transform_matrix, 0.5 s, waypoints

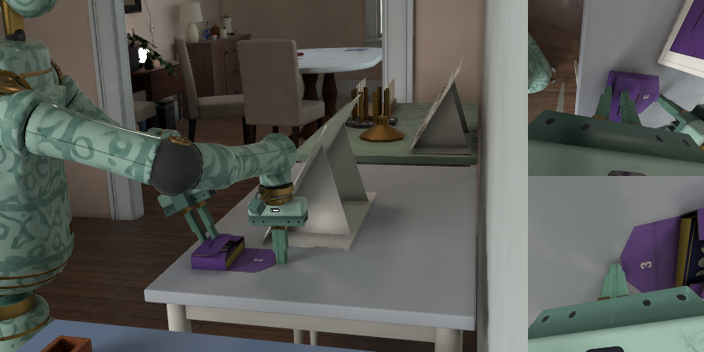R 575 -136 12, 3 -1 -100, -91 41 -3, 0. L 436 -32 39, 38 -19 -91, 83 -38 42, 17. Base. Camera 340 -1429 530, 15 95 -26, 98 -17 -5
right matrix: -0.415 -0.909 0.031 0.575 -0.910 0.415 -0.010 -0.136 -0.004 -0.032 -0.999 0.012; gripper: 0.000
left matrix: 0.418 0.826 0.378 0.436 0.908 -0.375 -0.185 -0.032 -0.011 0.421 -0.907 0.039; gripper: 0.017
base: 0.000 0.000 0.000

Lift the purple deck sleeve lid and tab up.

right matrix: -0.416 -0.909 0.008 0.569 -0.909 0.416 -0.003 -0.133 -0.001 -0.009 -1.000 0.014
left matrix: 0.417 0.827 0.378 0.436 0.909 -0.373 -0.186 -0.032 -0.013 0.421 -0.907 0.037; gripper: 0.016
